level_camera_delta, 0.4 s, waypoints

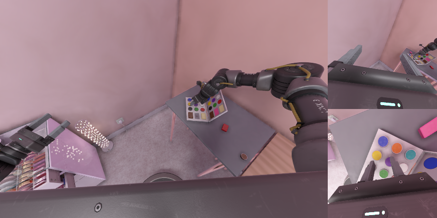R 222 604 520, -19 94 30, 84 0 53, 43. L -454 394 242, 36 7 93, 93 -9 -35, 110. Camera 649, 0 79 61, 100 0 0

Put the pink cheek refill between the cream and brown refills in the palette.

R525500552515550505500 L500500500
